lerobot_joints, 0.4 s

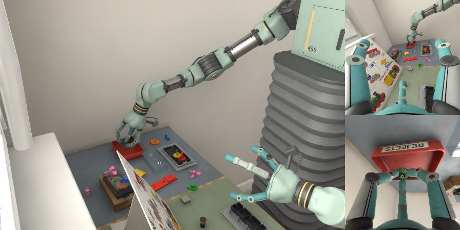R joints 46 24 -36 45 51 -66 -30, 675 -363 47, 42 -9 -90, 51 85 15, 22, tips 0 -18 146, 17 10 146, -17 10 145. L joints 37 58 -74 97 2 35 136, 482 156 232, 44 -90 -7, -87 -44 23, 142, tips 0 82 147, 71 -41 147, -71 -41 147. Torso joints 446. Base. Camera 895 666 723, -34 -81 -47, -92 38 1
{"right_j1.pos": 45.7, "right_j2.pos": 24.0, "right_j3.pos": -36.5, "right_j4.pos": 45.1, "right_j5.pos": 50.6, "right_j6.pos": -66.4, "right_j7.pos": -30.1, "right_grip.pos": 16, "right_thumb_x.pos": 0.0, "right_thumb_y.pos": -17.7, "right_thumb_z.pos": 145.9, "right_index_x.pos": 17.0, "right_index_y.pos": 10.2, "right_index_z.pos": 145.5, "right_middle_x.pos": -17.2, "right_middle_y.pos": 10.0, "right_middle_z.pos": 145.2, "left_j1.pos": 37.1, "left_j2.pos": 58.3, "left_j3.pos": -73.8, "left_j4.pos": 97.3, "left_j5.pos": 1.5, "left_j6.pos": 34.6, "left_j7.pos": 136.3, "left_grip.pos": 100, "left_thumb_x.pos": 0.0, "left_thumb_y.pos": 82.0, "left_thumb_z.pos": 146.6, "left_index_x.pos": 71.1, "left_index_y.pos": -41.1, "left_index_z.pos": 146.5, "left_middle_x.pos": -71.1, "left_middle_y.pos": -41.0, "left_middle_z.pos": 146.5, "t1.pos": 446.0, "forward.pos": 0.0, "left.pos": 0.0, "turn_left.pos": 0.0}

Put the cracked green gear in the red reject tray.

{"right_j1.pos": 46.3, "right_j2.pos": 22.1, "right_j3.pos": -37.1, "right_j4.pos": 38.8, "right_j5.pos": 49.2, "right_j6.pos": -60.5, "right_j7.pos": -33.8, "right_grip.pos": 5, "right_thumb_x.pos": 0.0, "right_thumb_y.pos": -7.3, "right_thumb_z.pos": 140.9, "right_index_x.pos": 3.8, "right_index_y.pos": 2.6, "right_index_z.pos": 138.8, "right_middle_x.pos": -4.6, "right_middle_y.pos": 2.5, "right_middle_z.pos": 138.6, "left_j1.pos": 37.1, "left_j2.pos": 58.4, "left_j3.pos": -73.8, "left_j4.pos": 97.4, "left_j5.pos": 1.5, "left_j6.pos": 34.6, "left_j7.pos": 136.3, "left_grip.pos": 100, "left_thumb_x.pos": 0.0, "left_thumb_y.pos": 82.0, "left_thumb_z.pos": 146.6, "left_index_x.pos": 71.1, "left_index_y.pos": -41.1, "left_index_z.pos": 146.5, "left_middle_x.pos": -71.1, "left_middle_y.pos": -41.0, "left_middle_z.pos": 146.5, "t1.pos": 446.0, "forward.pos": 0.1, "left.pos": 0.1, "turn_left.pos": 0.0}
